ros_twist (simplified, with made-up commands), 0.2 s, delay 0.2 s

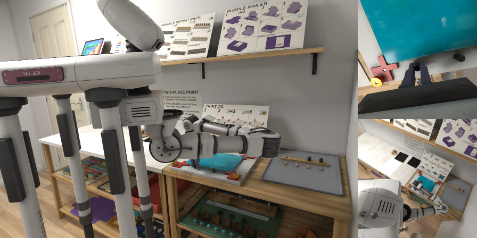R 360 312 838, 4 9 -100, 82 -58 -2, 14. Base. Camera 281 -719 1326, 1 97 -23, 100 -3 -7

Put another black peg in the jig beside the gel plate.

twist: {linear: {x: 0.000, y: 0.000, z: 0.000}, angular: {x: -0.01, y: 0.01, z: 0.00}}
gripper: {position: 0.000}
cmd_vel: {linear: {x: 0.000, y: 0.000}, angular: {z: 0.00}}
